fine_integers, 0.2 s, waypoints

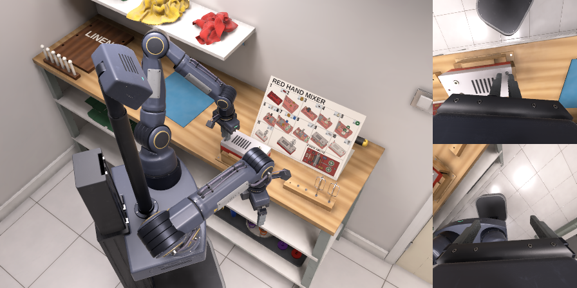R 296 -241 346, 0 0 -100, -1 -100 0, 110. L 350 199 153, 0 0 -100, -41 91 0, 14. Base. Camera 17 -838 1484, 17 60 -79, 95 -30 -2
29576,-24123,34636,-31376,128,5,11000,34976,19919,15318,6517,-30717,64,1370,0,0,0

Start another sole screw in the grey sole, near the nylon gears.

29559,-24129,34644,-31379,128,1,11000,37270,17271,17275,8775,-30147,63,1370,0,0,2
